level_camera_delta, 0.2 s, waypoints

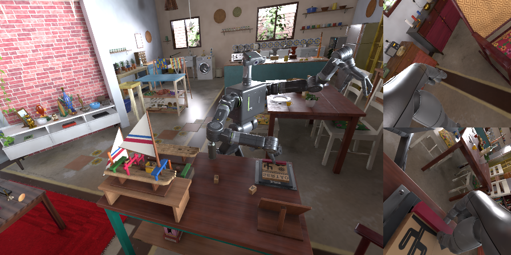R 438 725 892, 29 96 -4, 33 -6 94, 7, tips 16 31 124, 16 61 125, 6 45 62, -10 43 56, -22 42 51. L 879 367 997, 0 100 0, -57 0 82, 96, tips 15 12 123, 21 -106 124, 4 -106 125, -13 -107 122, -28 -104 102. Base. Camera 1710, -4 45 89, 100 10 0

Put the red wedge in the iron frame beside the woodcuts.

R501501501495498503493t502510498i502489497m500500500r500500500l500500500 L500500499 B500500500
